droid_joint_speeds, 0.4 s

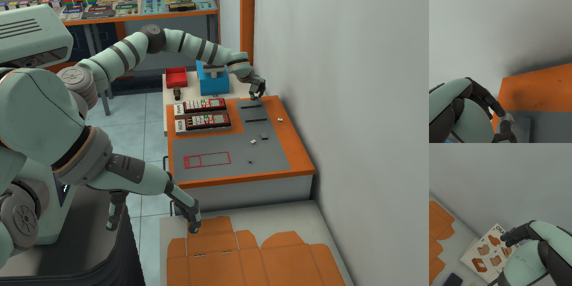R joints 27 116 28 102 149 -115 67, 364 -374 1307, 0 -1 -100, 100 0 0, 81, tips 13 -10 103, 18 89 104, 3 90 105. L joints 90 76 -104 67 -120 56 -120, 610 536 938, 4 -4 -100, -65 -76 0, 3, tips 15 -26 90, 15 -46 92, 5 -37 58. Torso joints 241. Base. Camera 448 -695 1666, 0 80 -60, 100 -2 -4

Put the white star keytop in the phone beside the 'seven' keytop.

[-0.01, 0.01, 0.00, 0.00, 0.00, 0.02, -0.01, 0.00, 0.000, 0.000, 0.000, 0.000, 0.000, 0.000, 0.000, 0.000, 0.000, 0.46, 0.10, -0.27, 0.66, -0.56, 1.40, 1.18, 1.00, 0.000, 0.000, 0.000, 0.000, 0.000, 0.000, 0.000, 0.000, 0.000, 0.000, 0.000, 0.000, 0.000]
